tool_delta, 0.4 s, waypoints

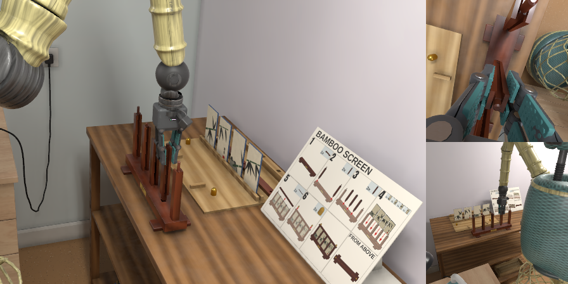R -61 662 1282, 0 100 0, -92 0 -39, 19. Base. Camera 849, 4 43 90, 99 -10 0

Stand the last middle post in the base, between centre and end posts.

R500500517500500500481 B500500500
